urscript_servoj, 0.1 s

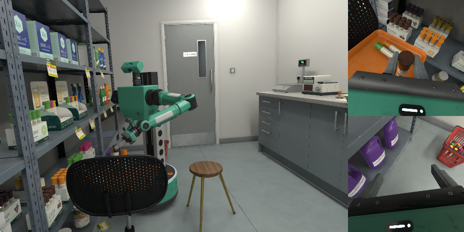R joints -66 7 -13 128 135 107 121, -68 -345 533, -43 -70 -56, -90 32 29, 110. L joints 85 72 -102 98 -99 12 5, 703 407 797, 80 -38 -47, -43 -90 0, 33. Torso joints 459. Base. Camera 1530 1391 1170, -81 -56 -17, -56 83 -5
servoj([-1.1464, 0.1241, -0.2304, 2.2332, 2.3518, 1.8627, 2.1162]) # right
rq_move(0) # right
servoj([1.4794, 1.2602, -1.7739, 1.7086, -1.7231, 0.2082, 0.0824]) # left
rq_move(178) # left
set_torso([0.459])
set_base([0.000, 0.000, 0.0000])

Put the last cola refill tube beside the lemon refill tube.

servoj([1.5157, 1.2839, -1.7126, 1.7563, -1.8325, 0.3004, 0.2209]) # left
rq_move(190) # left
